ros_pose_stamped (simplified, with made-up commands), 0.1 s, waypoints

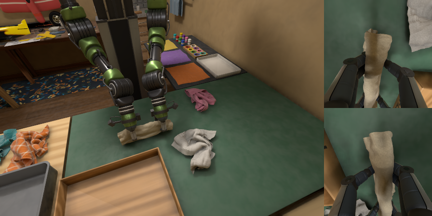R 561 -79 38, 0 0 -100, -100 1 0, 0, tips 0 -9 143, 12 8 145, -12 9 145. L 561 55 38, -1 0 -100, 100 1 -1, 0, tips 0 8 144, 12 -7 145, -12 -7 145. Base. Camera 986 -65 600, -68 21 -70, 32 95 -4
right_pose: {position: {x: 0.5614, y: -0.0791, z: 0.0378}, orientation: {x: 0.704, y: -0.710, z: -0.001, w: 0.001}}
right_gripper: {position: 0.0001}
right_thumb: {thumb_x: 0.0000, thumb_y: -0.0086, thumb_z: 0.1429}
right_index: {index_x: 0.0115, index_y: 0.0084, index_z: 0.1450}
right_middle: {middle_x: -0.0115, middle_y: 0.0088, middle_z: 0.1451}
left_pose: {position: {x: 0.5610, y: 0.0545, z: 0.0381}, orientation: {x: -0.703, y: -0.711, z: 0.003, w: 0.001}}
left_gripper: {position: 0.0000}
left_thumb: {thumb_x: 0.0000, thumb_y: 0.0084, thumb_z: 0.1436}
left_index: {index_x: 0.0115, index_y: -0.0072, index_z: 0.1453}
left_middle: {middle_x: -0.0115, middle_y: -0.0074, middle_z: 0.1450}
base: {forward: 0.0000, left: 0.0000, turn_left: 0.000}

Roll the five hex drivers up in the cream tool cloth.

right_pose: {position: {x: 0.5722, y: -0.0791, z: 0.0298}, orientation: {x: 0.704, y: -0.710, z: 0.002, w: -0.002}}
right_gripper: {position: 0.0000}
right_thumb: {thumb_x: 0.0000, thumb_y: -0.0018, thumb_z: 0.1399}
right_index: {index_x: 0.0115, index_y: 0.0041, index_z: 0.1429}
right_middle: {middle_x: -0.0115, middle_y: 0.0021, middle_z: 0.1424}
left_pose: {position: {x: 0.5717, y: 0.0542, z: 0.0298}, orientation: {x: -0.703, y: -0.711, z: 0.002, w: 0.000}}
left_thumb: {thumb_x: 0.0000, thumb_y: 0.0003, thumb_z: 0.1402}
left_index: {index_x: 0.0115, index_y: -0.0008, index_z: 0.1430}
left_middle: {middle_x: -0.0115, middle_y: -0.0009, middle_z: 0.1428}
base: {forward: 0.0000, left: -0.0002, turn_left: 0.000}
